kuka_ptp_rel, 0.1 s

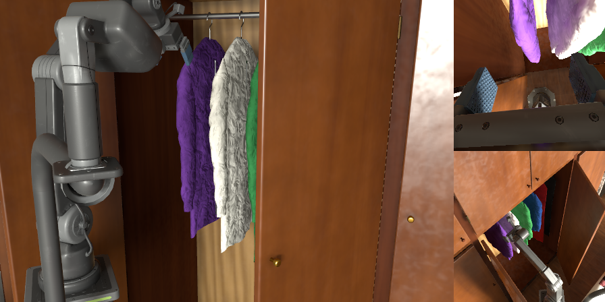R joints -45 -2 66 0 75 0, 329 259 1396, 47 46 -75, 71 -71 0, 94. Camera -9 -923 1417, 38 89 -24, 92 -39 0

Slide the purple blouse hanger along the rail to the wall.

PTP_REL {A1 0.00, A2 0.90, A3 -0.89, A4 0.13, A5 -0.47, A6 0.03}
